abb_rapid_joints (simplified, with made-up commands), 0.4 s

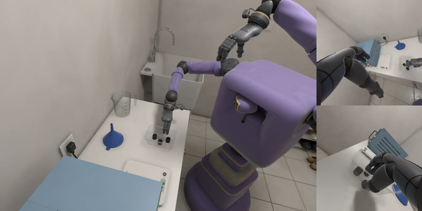R joints 60 64 -76 109 67 -21 3, 507 -228 52, 24 23 -94, 67 66 33, 27, tips 17 20 105, 26 63 106, 7 63 106. L joints 145 -2 -77 63 -84 106 -112, 411 -50 555, 0 0 -100, -100 0 0, 83, tips 17 11 104, 26 -92 107, 7 -92 107. Torso joints 346. Camera 965 315 775, -45 -65 -61, -85 52 8
T_ROB_R: MoveAbsJ [59.7,64.3,-75.8,109.4,66.7,-21.4,2.7], v10, fine, tool0;
T_ROB_R: g_MoveTo 27.0;
T_ROB_R: Set_thumb [17.2,20.3,105.0];
T_ROB_R: Set_index [26.3,62.9,106.2];
T_ROB_R: Set_middle [7.2,62.9,106.2];
T_ROB_L: MoveAbsJ [145.1,-2.4,-77.3,63.5,-84.1,106.2,-112.0], v10, fine, tool0;
T_ROB_L: g_MoveTo 82.6;
T_ROB_L: Set_thumb [16.8,10.8,104.2];
T_ROB_L: Set_index [26.3,-91.8,106.6];
T_ROB_L: Set_middle [7.2,-91.8,106.6];
Set_torso [346.1];

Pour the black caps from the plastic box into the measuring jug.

T_ROB_R: MoveAbsJ [59.6,64.3,-75.8,109.4,66.5,-21.4,2.9], v10, fine, tool0;
T_ROB_R: g_MoveTo 19.0;
T_ROB_R: Set_thumb [17.1,23.7,105.1];
T_ROB_R: Set_index [26.3,55.4,106.5];
T_ROB_R: Set_middle [7.2,55.4,106.5];
